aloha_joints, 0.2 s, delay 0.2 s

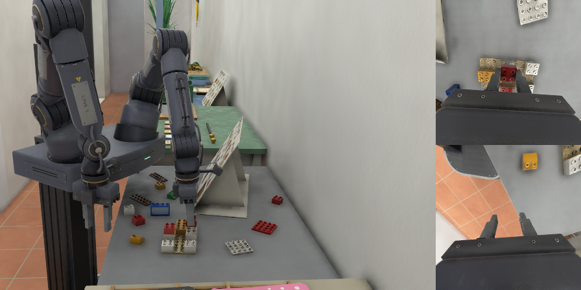R joints 11 35 -13 136 -80 11 -45, 285 -278 97, 0 0 -100, 97 23 0, 46. L joints -44 71 -16 89 -12 31 78, 443 -67 72, 8 5 -100, 51 -86 0, 30. Torso joints 588. Base. Camera 1013 -968 619, -46 84 -29, 87 49 4
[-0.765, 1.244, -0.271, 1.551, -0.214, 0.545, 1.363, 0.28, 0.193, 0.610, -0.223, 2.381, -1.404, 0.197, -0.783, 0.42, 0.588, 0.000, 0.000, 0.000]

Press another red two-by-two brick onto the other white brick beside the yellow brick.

[-0.756, 1.293, -0.275, 1.534, -0.209, 0.515, 1.372, 0.00, 0.191, 0.609, -0.223, 2.382, -1.404, 0.198, -0.781, 0.42, 0.588, 0.000, 0.000, 0.000]
